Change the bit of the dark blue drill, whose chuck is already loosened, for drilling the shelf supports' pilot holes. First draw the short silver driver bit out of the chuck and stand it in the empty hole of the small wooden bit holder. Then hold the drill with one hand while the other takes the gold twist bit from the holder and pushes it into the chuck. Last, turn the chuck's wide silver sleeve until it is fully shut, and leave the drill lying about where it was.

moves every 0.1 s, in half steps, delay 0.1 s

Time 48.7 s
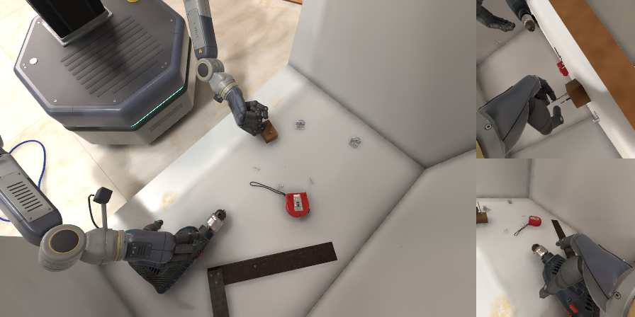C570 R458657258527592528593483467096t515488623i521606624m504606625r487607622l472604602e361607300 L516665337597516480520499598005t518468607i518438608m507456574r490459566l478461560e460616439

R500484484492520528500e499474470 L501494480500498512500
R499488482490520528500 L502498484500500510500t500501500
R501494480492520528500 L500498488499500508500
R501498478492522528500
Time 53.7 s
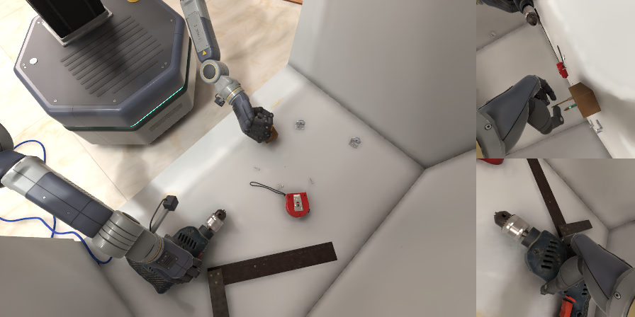C570 R456676246487598513576518437091t515494624i521600625m504600625r488600621l472602603e376599291 L520665331595526482519500598005t518467606i518439608m506456574r490460565l479461559e456619434

Ri500501500m500495500r500494500l500497502 Li499500500
Rm500495500r500500501l500496502 Lt500497500i501505500
Rt500510502i500494501m500498500r500498500l500493503 Lt500496500
Rt501527502i500485501m500495500r500497500l501492503 Lt500496500
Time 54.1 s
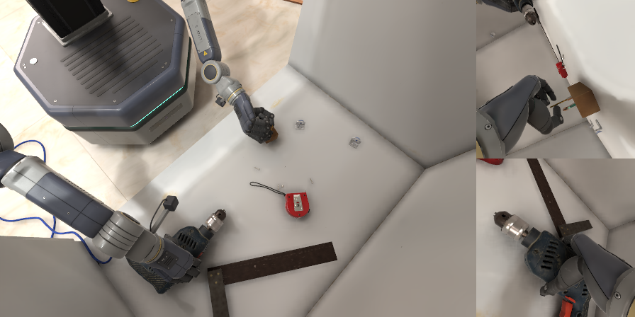C570 R456676246488598513576518437091t515491624i521598625m504596625r488595621l472600605e376599291 L520665331595526482519500598004t518467607i518440608m506457574r490460566l479461560e456619434

Rt501542500i500478501m500490500r500495500 Li500505500
Rt501544498i500477500m500487499r500492501
Rt501540498i500477500m500486499r500491501 Lt500498500i501505500
Ri500476500l500497502 Lt500498500
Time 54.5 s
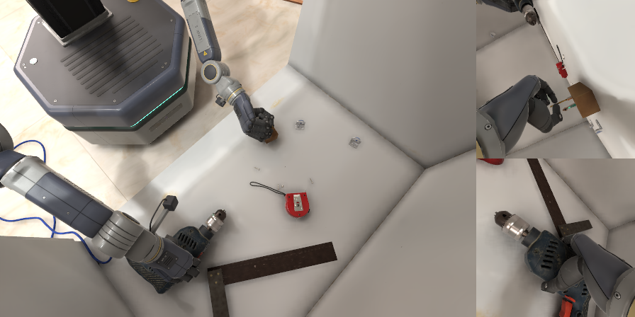C570 R456676246487598513576518437080t516500625i521595625m504595625r487596621l472594607e376599291 L520665331595526482519500598000t518463607i519446608m506456574r490460567l479461560e456619434

Lt500496500i500502500
Rt499537499 Lt500499499i500501499l500500499
Lt500497498i500504498m500500498r500500498l500500498
Rr501492500l501498501 Lt501497497i501505497m500500497r500500497l501500497
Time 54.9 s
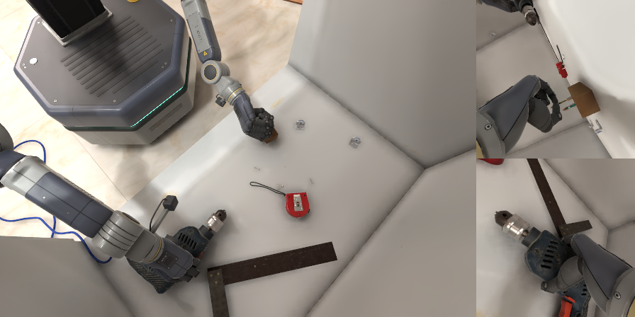C570 R456676246488598512576517438080t517500625i521595625m504595625r487595622l472595607e376599291 L520665331595526482519500598000t518461607i519448608m506456574r490460567l479461560e456619434

Lm500500497
Lt500495497m500500497r500500497l501500497
Lm500500497r500500497
Rt498538498 Lm500500497l500500498
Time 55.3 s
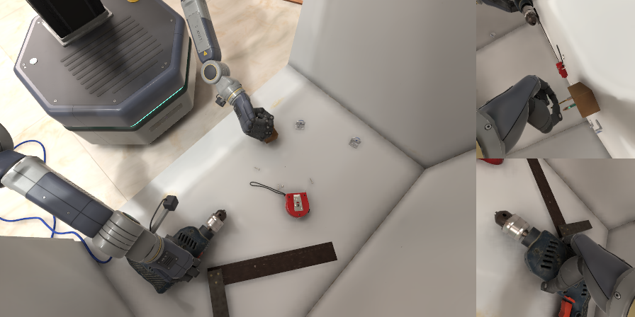C570 R456676246487598512576517437080t516499625i521595625m504595625r488594622l472596607e376599291 L520665331595526482519500598000t518462607i519449608m506456571r490460563l479461557e456619434

Lm500500497r500500497l500500498
hold
R498494502 L500496500m500500497r500499498l500499498
R498486502t497537498 L500490500
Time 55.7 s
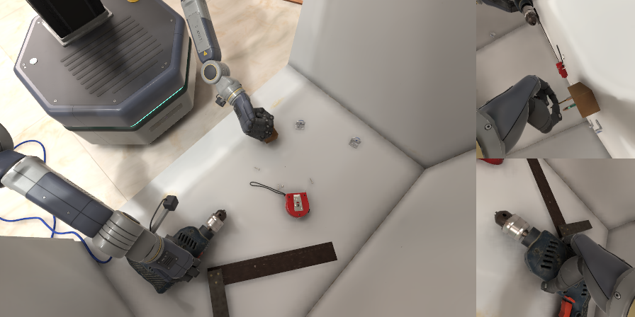C570 R456676246487598512576517437080t516500624i521595625m504595625r488595622l472596607e376599291 L520665331595526482519500598000t517462606i519449608m507456568r491460560l479461554e456619434

R501468506 L500480502
R506446513501500496500 L500470502m500499499r499499499l500499499e481504505
R512426524503500491500t496537498m501487499 L498460500e483502509
R512414539504500489500 L492452499496502501500e500496516
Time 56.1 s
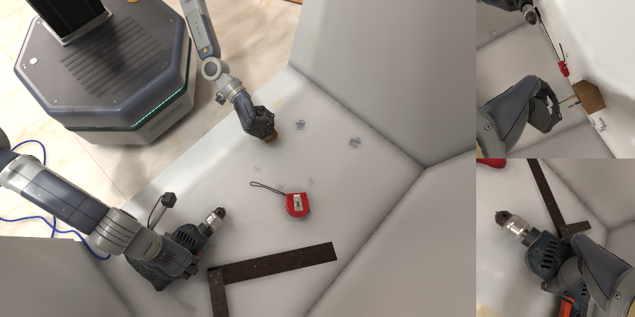C570 R456672248488598513576517437079t517500625i521595625m504595625r488595622l472596607e373599291 L520662331595526482519500598000t517462606i519449608m507456565r490459559l479460553e454619435

R512416553504500487500 L486444500494502499500e520488525
R514424565506502485500 L480436499492504499500e537482529
R514436567509500480500 L471426496488506500500e548478533
R511444559510500476500e469520525 L461416496484506498500e543478530
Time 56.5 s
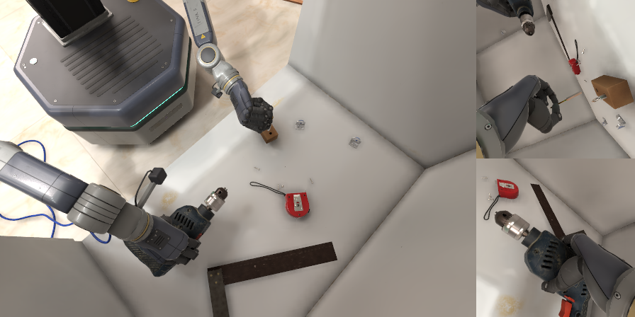C570 R459657260498599516577512437080t516500625i521595625m504595625r488595621l472596607e365602294 L517650330594525479521504598000t517462606i519449608m507455565r490458558l479459552e458617440

R508448551510500474500e472522529 L457410495482508499500e544474526
R510450551512500474500e475522534 L457408497482508499500e536478521
R507454547512500474500e478524538 L457410495482508499500
R504458540512500472500e478524542 L457410495482508499500
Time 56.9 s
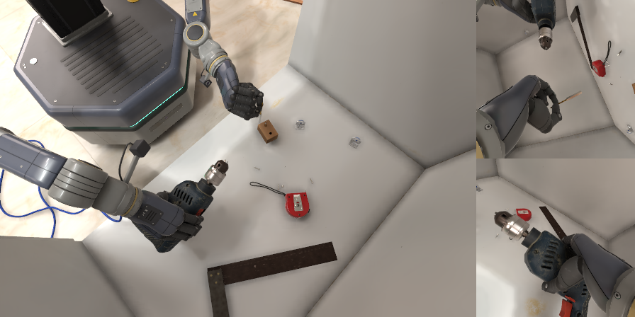C570 R462648272517595524578501437080t515500624i521595625m504595625r488595621l472596607e358608302 L508631329593522470526517595000t517462606i519449608m507455565r490458558l479459552e467611446

R503464530514500470500e479522546 L457408495482508499500
R501470520515500467500e481520547 L457408497482508499500e526486500
R498474516515502465500e483520547 L457410497482508499500e530488495
R496478515515502465500 L455410495482508499500
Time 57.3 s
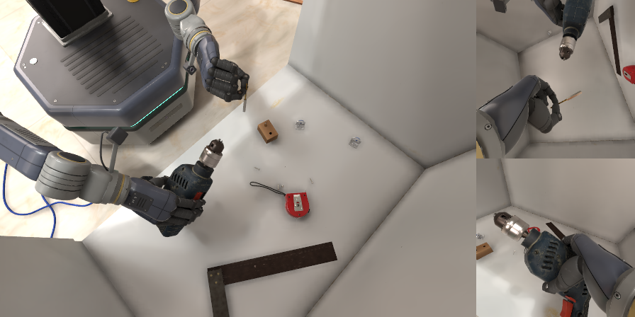C570 R463642280539586533577489437080t513500624i521594625m504595625r487595621l472597606e354614313 L499610327591517462532529590000t517462606i519449608m507455565r490458558l479459552e470609448

R498478514515500467500 L457408495482508499500
R498478514515500467500 L457408495482508499500
R498474516515502467500t502538499i500478500 L455408495482508499500
R501468520514502472500 L455408495482508499500e479522471
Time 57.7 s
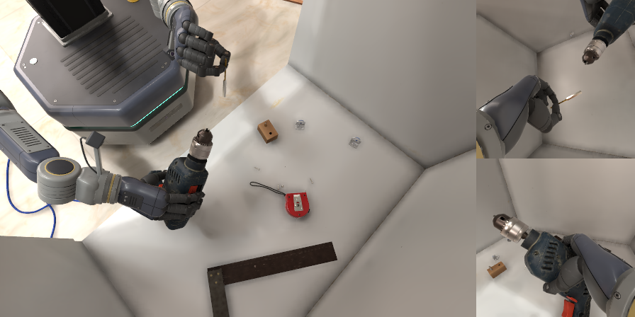C570 R464638283560569541572476435080t511499624i521594625m504594625r487595621l472597606e352618325 L489590326588511454538541583000t517462606i519449608m507455565r490458558l479459552e472610445

R502464524512500474500t504539499 L461422494484508498500
R502464526512500474500 L466442491486506498500
R504462524510500476500 L470460486488506500500
R504460524507500483500t505539499 L473470484490504500500
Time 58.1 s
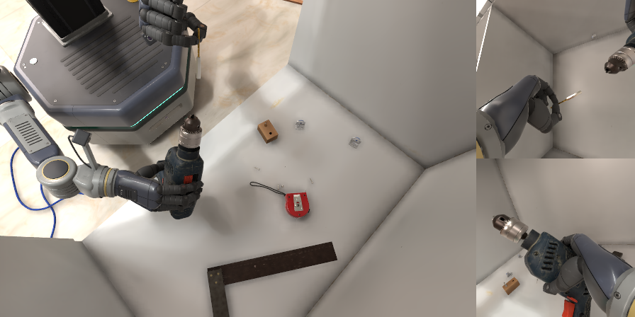C570 R465632288573551545565468431080t511499624i520593625m504594625r487595621l472597606e356621336 L480573324586505449542550575000t517462606i519449608m507455565r490458558l479459552e467614438

R503462520505500491500 L479486485492502499500
R502472514503500495500t506539499i499478500 L488508486496502499500
R499480508 L492518487t501496498r500499499
R499486504502500498500 L496516490
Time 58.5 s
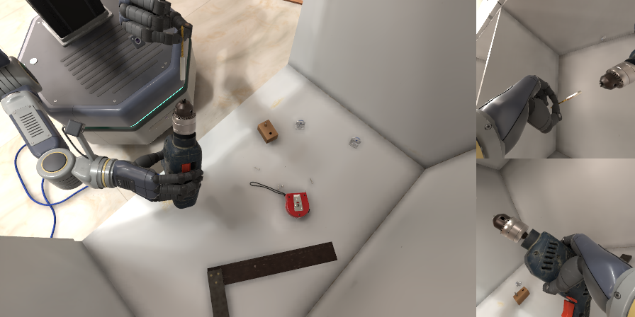C570 R466626292577543547562465430080t512499624i520594625m504594625r487595621l472597606e359622342 L476570320585502447543554572000t517462606i519449608m507455565r490458558l479459552e462617434

L497508496
Rt506539499l500496502
L500500500
hold
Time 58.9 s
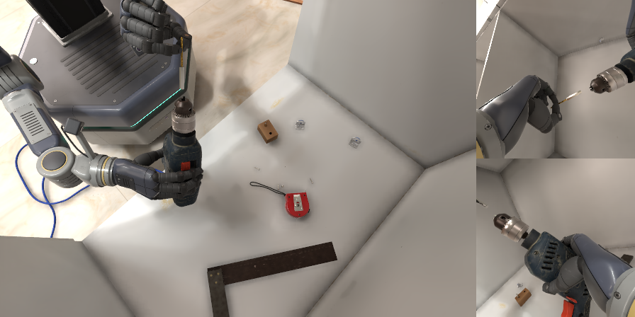C570 R466625292578542547562465430080t513499624i520594625m504594625r487594622l472596606e359622343 L475573318584502446544554571000t518462606i519449608m507455565r490458557l479459552e462617434

hold
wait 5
L498502500
L498506498502500500500
L500508498504500499500
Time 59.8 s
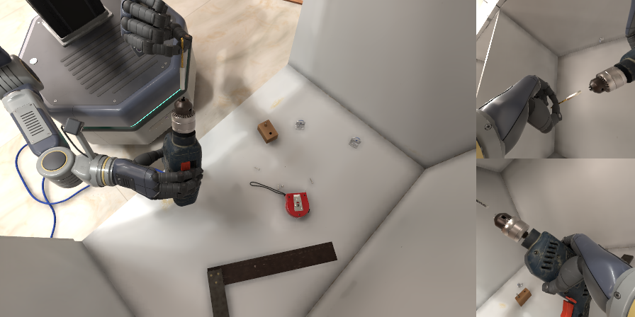C570 R466625292578542547562465430080t514499624i519594625m504594625r487594622l471595607e359622343 L475574318584502446544554571000t518462606i519449608m507455565r490458557l479459552e462617433

L500508498504500499500
L498508498
L498506498502502502500
Rt506539499i501478500m500489499r501492500l502497501 L500504500e494502501
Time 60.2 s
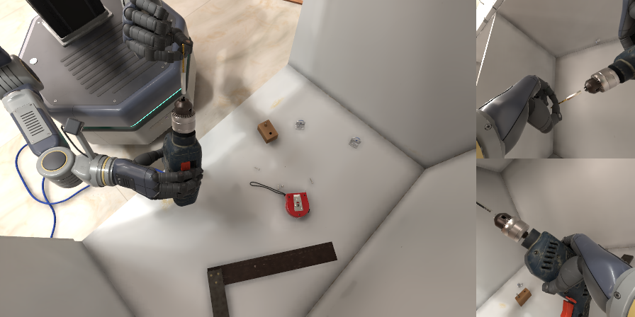C570 R466625292578542547562465430080t514499624i519594625m504594625r487594622l471595607e359622343 L475576317584503446544552573000t518462606i519449608m507455565r490458557l479459552e462617433

L500502500502500500500e492502501
L498500500
Rt506539499l500499501
Rl500496502
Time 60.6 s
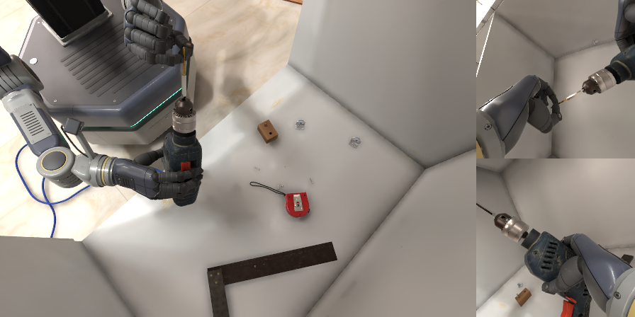C570 R466625292578542547562465430080t514499624i520594625m503594625r487594621l472595607e359622343 L475577317584504446544551573000t518462606i519449608m507455565r490458557l479459552e462617434

Rm501489499l500497501
hold
hold
Rt505539499l501497501
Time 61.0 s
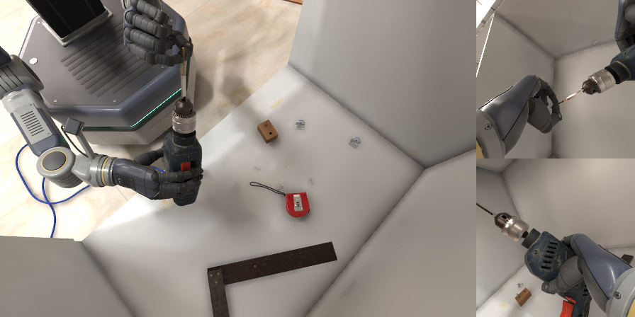C570 R466625292578542547562465430080t515499624i520594625m503594625r487594621l471594607e359622343 L475577317584505446544551573000t518462606i519449608m507455565r490458557l479459552e462617433

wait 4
L500500502
L502500500
L502502498
L497506496
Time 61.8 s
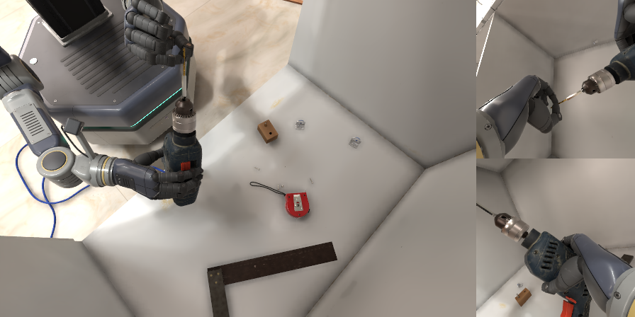C570 R466625292578542547562465430080t515499624i520594625m503594625r487594621l472594607e359622343 L475577317584505446544551573000t518462606i519449608m507455565r490458557l479459552e462617434

L497506496
L498504498
L498504498
L498504498
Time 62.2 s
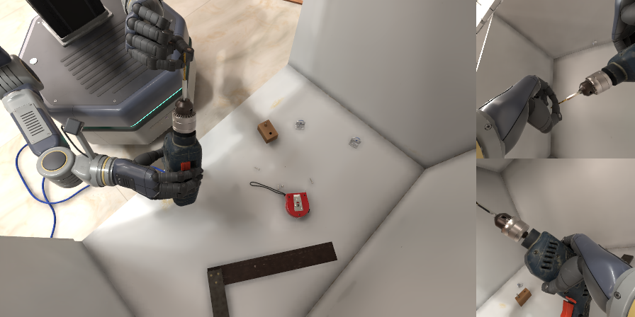C570 R466625292578542547562465430080t515499624i520594625m503594625r487594621l472594607e359622343 L475578316584505446544551573000t518462606i519449608m507455565r490458557l479459552e461618433

Rt504539499m502489499l500498501
L500500500
hold
Rl500498501 Lt500497499i501505497
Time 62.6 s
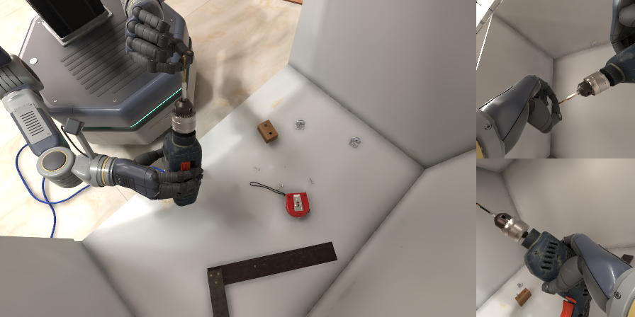C570 R466625292578542547562465430080t514499624i520594625m503594625r487594621l471595607e359622343 L475579315584505446544551573000t518462606i519449608m507455565r490458557l479459552e461618433

L498498502
hold
hold
L498500500
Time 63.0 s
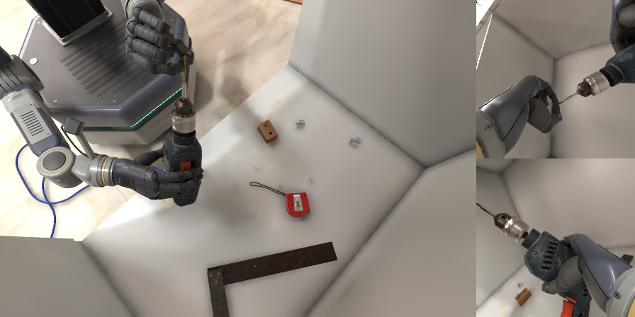C570 R466625292578542547562465430080t514499624i520594625m503594625r487594621l471596607e359622343 L475579315584505446544551573000t518462607i520449608m507455565r490458557l479459552e461618433

L498504498t500496498i500504497
L497508494
L497512492
L496516490
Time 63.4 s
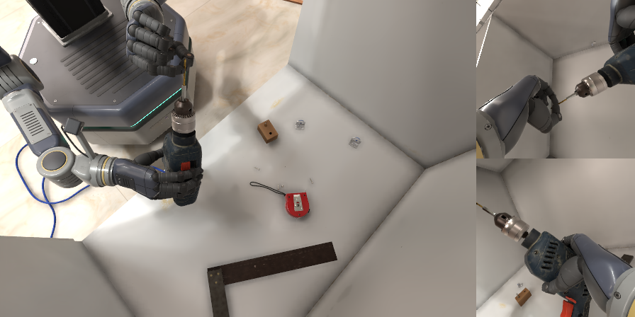C570 R466625292578542547562465430080t514499624i520594625m503594625r487594621l471596607e359622343 L475580315584505446544551573000t517462607i519449608m507455565r490458557l479459552e461618433

L496516490
L497514492
L497510494
L497506494
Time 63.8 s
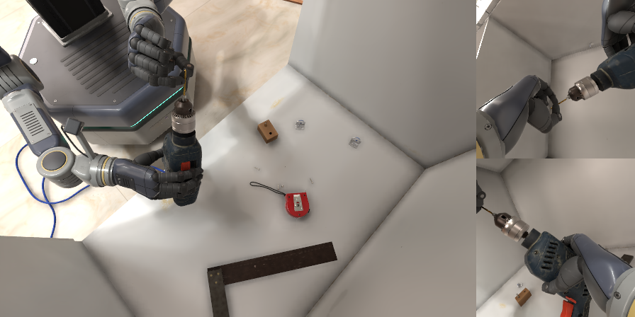C570 R466625292578542547562465430080t514499624i520594625m503594625r487594621l471596607e359622343 L474584312584505446544551573000t517462607i519449608m507455565r490458557l479459552e460618432

L497502496
L498500500
hold
hold
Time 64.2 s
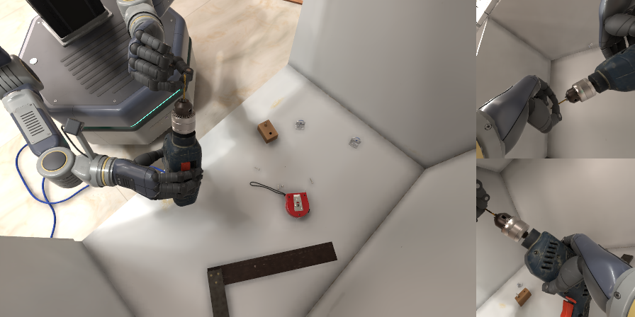C570 R466625292578542547562465430080t514499624i520594625m503594625r487594621l471596607e359622343 L474585311584505446544551573000t517462607i519449608m507455565r490458557l479459552e459619431

L500500500i501504498
Lt500500503i499499504
Rt506539499l502497501 Lt501511512i497481515m500500502r500500501
Lt494533518i495458518m500501505r500500503l500500502
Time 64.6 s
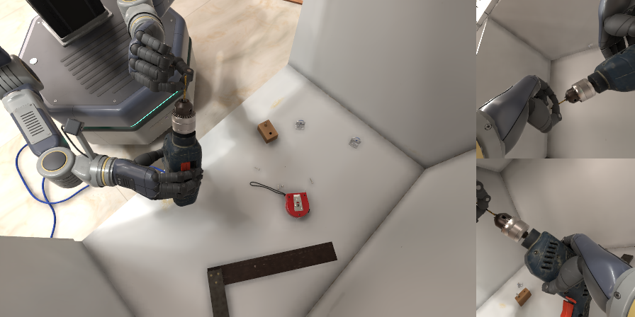C570 R466625292578542547562465430080t514499624i520594625m503594625r487594621l471596607e359622343 L474586311584505446544551573000t517462608i519448611m507455565r490458557l479459552e459619431

Lt499542514i496454511m500501507r500501504l501502503
Rt505539499l500499500 Lt498537504i500469500m500500506r500503505l500501504
Lt501520498i501484497m500500505r500502505
Rl500497501 Lt500510498r500501505l500500502
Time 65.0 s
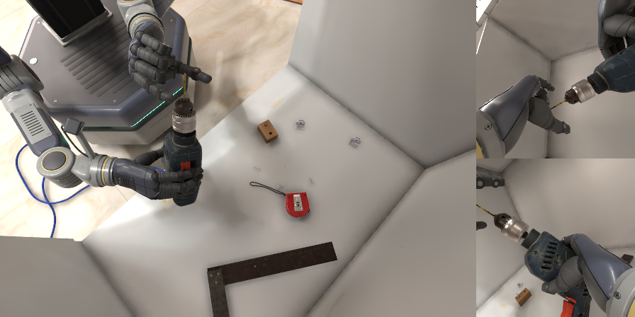C570 R466625292578542547562465430080t514499624i520594625m504594625r487594621l472595607e359622343 L474586311584505446544551573059t515503625i514402626m507456571r490459562l479460555e459619431

Lr500500502l500500502
Lr500499501
Ll500500502
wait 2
Ll501501501
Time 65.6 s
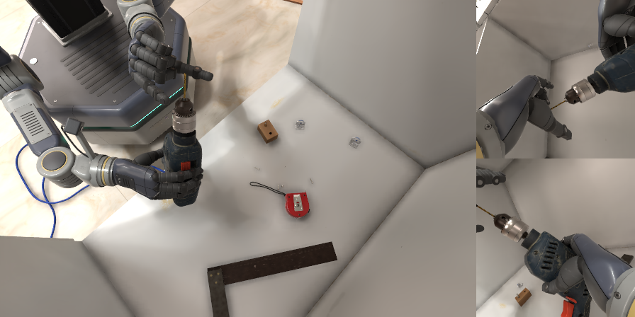C570 R466625292578542547562465430080t514499624i520594625m503594625r487594621l472594607e359622343 L474586311584505446544551573072t515512623i515395624m507456574r490459566l478460559e459619431

L499498504
L497494507503504504500
L495492509507508509500t500499500i500501500
Rt507539499l499498501 L492488515514514514500
L489484518517520520500t500498501i500502501e528490512
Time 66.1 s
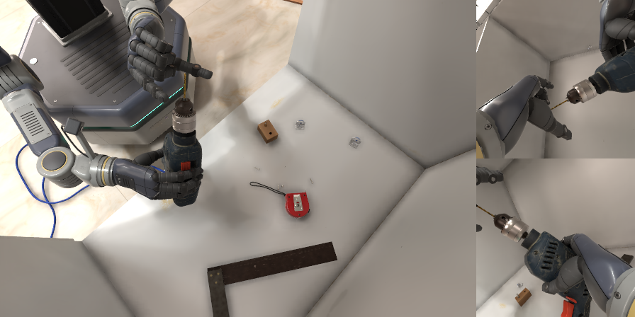C570 R466625292578542547562465430080t514499624i520594625m503594625r487594621l472594607e359622343 L473585312582509444545551574072t515512623i515395624m507456574r490459566l479461560e460618432

L487484518519522521500
L489486518519522521500t500498501i500502501
L492488513520522523500
L497488509520524523500t500496501
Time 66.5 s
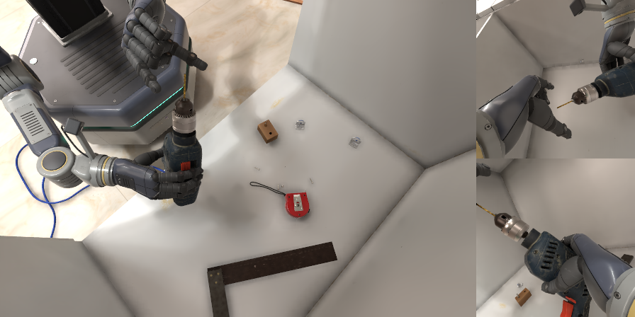C570 R466625292578542547562465430080t515499624i520594625m503594625r487594621l471594607e359622343 L471583315570529435549547573069t515510624i515397625m507456574r490459566l479461560e471614434

L501490504520524523500t500492502i500505502m500500498r500500499l500500499
L502492502522522523500t500498500i500502500m499500500r500501500l500499500
L504494497522522523500t500496501i500505501m500500499r500500499l500500499
L508496497520522523500t500502499i500500499m500500501r500500501l500500501
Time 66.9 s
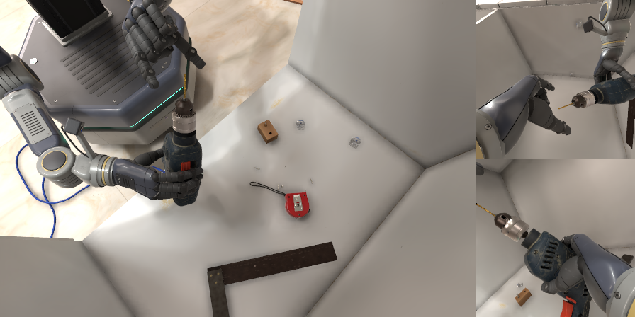C570 R466625292578542547562465430080t515499624i520594625m503594625r487594621l471594607e359622343 L470582316553548430553545572062t515505625i515400626m507456573r490460565l479461559e492600432

L508496497520522523500t500499500i500503501l501500500
L508496497520522523500t500501499i500501499l500500501
Rt505539499 L508496497519522521500t500499500i500503500
L508496499519522521500t500496501i500506501m500500498r500500498l500500498
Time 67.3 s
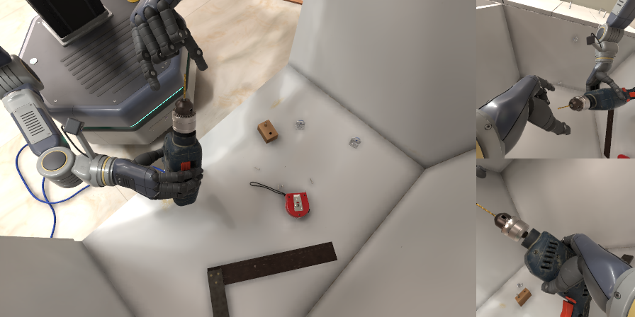C570 R466625292578542547562465430080t515499624i520594625m503594625r487594621l471594607e359622343 L471582315532566432558543569060t515504625i515403626m506456574r490460566l479461560e508576433

L508496497517518520500t500498500i500502500m500501500r500500499l500500499e522408501
L510494496517516520500t500494501i500505501m500500499r500500498l500500499e507476493
L508496497518520522500t500499499i500499499m500500501r500500501l500500501
L505496495519522521500t500499500i500501500
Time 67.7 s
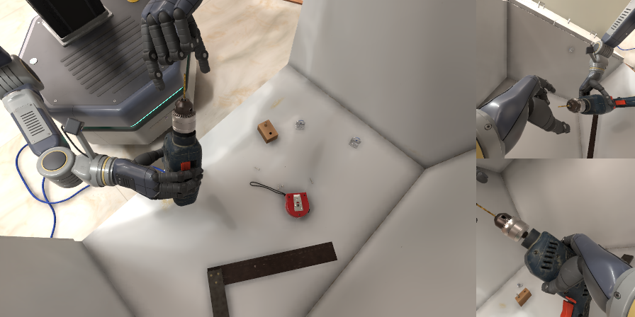C570 R466625292578542547562465430080t514499624i520594625m503594625r487594621l471594607e359622343 L473582315512579439561542567054t515502625i515408626m506457573r490460565l479461559e514557433

L503498493520522523500t500497500i500504500m500500498r500500498l501500498
L503500493520522523500t500501500i499500500m500500501r500500501l501500500
L503504493520524523500t500496500i500503500m500500499r500500499l500500499
L503508491519524521500t500499499i500500499m500500502r500500502l500500502
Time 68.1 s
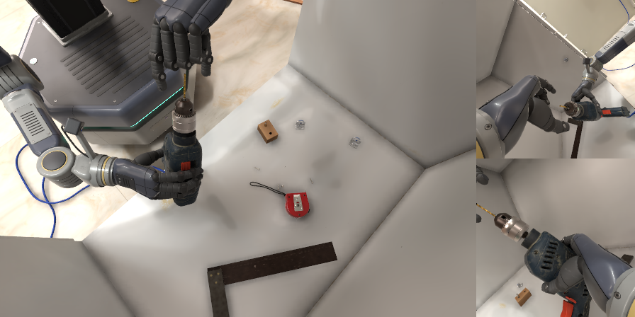C570 R466625292578542547562465430080t514499624i520594625m503594625r487594621l471594607e359622343 L474582314486587453565544562050t515499625i515411626m506456573r490460564l479461558e513564426

L502510490521522521500t500498499i500502499l500500501
L500514488521520521500t500498500i500503500e499498441
L496518486519520521500t500495500i500505500
L496524484517518518500t500495500
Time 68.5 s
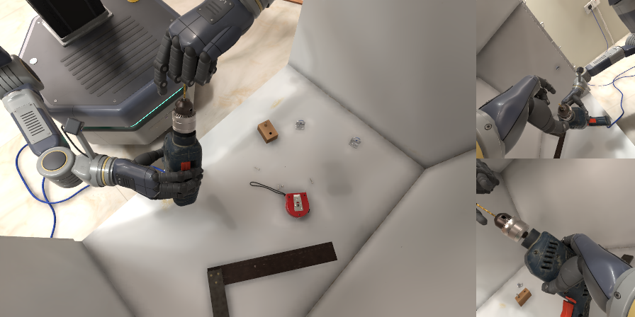C570 R466625292578542547562465430080t514499624i520594625m503594625r487594621l471594607e359622343 L474584312464589472568546558047t515497624i515412625m506457574r490460566l479461560e513566414

L495526483512514514500
Rt504539499l501499501 L493524483510510511500t499500500i500502500
L494520487507506505500t500495500i500506500m500500498r500500498l500500499
L496516490t500498500i499500500m500500499r499500500l501500500
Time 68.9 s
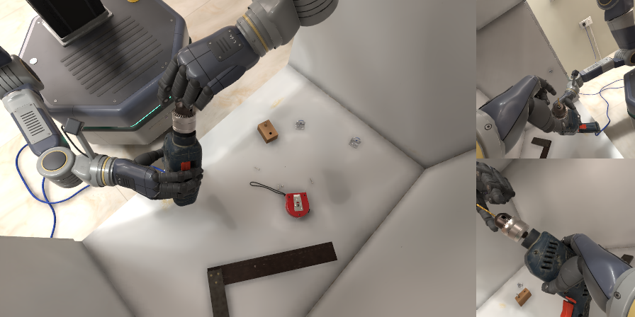C570 R466625292578542547562465430080t514499624i520594625m503594625r487594621l471595607e359622343 L472590308451586486568548555041t515492624i515417625m506456575r490460566l479461560e511569403

L499510494t500496500i500503500r500500499
Lt500501500i500497500m500500501r500500501l500500501
L498500500t500501500
Lt500501500
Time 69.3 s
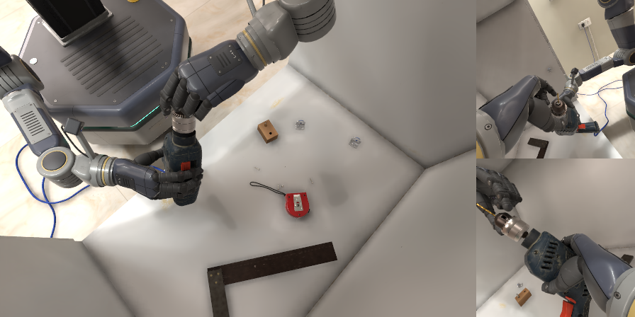C570 R466625292578542547562465430080t515498624i520593625m504594625r487594621l471596607e359622343 L472593307450586487569548555036t515489624i515419625m506457574r490460566l479461559e510570400

hold
hold
L495506495500498500500
L490516487500496500500
L490524485500496500500e496504488
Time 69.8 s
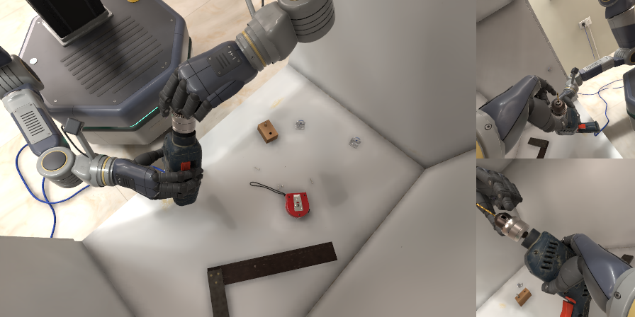C570 R466625292578542547562465430080t515498624i520593625m504594625r487594621l471596607e359622343 L471594306450586487568548555038t515490624i515417625m506456574r490460566l478461560e510570400

L494524487e496504486
L497514492
hold
hold
